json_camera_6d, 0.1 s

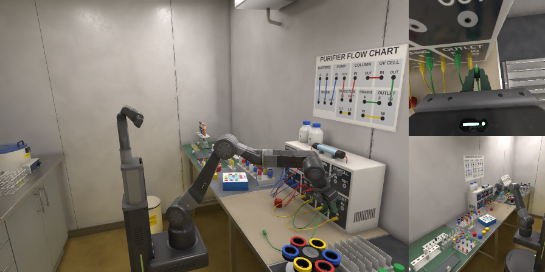R 547 310 1029, 51 80 32, 26 22 -94, 13. Base. Camera 683, -4 -97 -23
{"arm": {"position": [0.547, 0.310, 1.029], "rotation": [0.821, -0.562, 0.097, 0.260, 0.217, -0.941], "gripper": 0.013}, "base": [0.000, 0.000, 0.000]}

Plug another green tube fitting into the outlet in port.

{"arm": {"position": [0.547, 0.310, 1.029], "rotation": [0.821, -0.562, 0.097, 0.260, 0.217, -0.941], "gripper": 0.000}, "base": [0.000, 0.000, 0.000]}
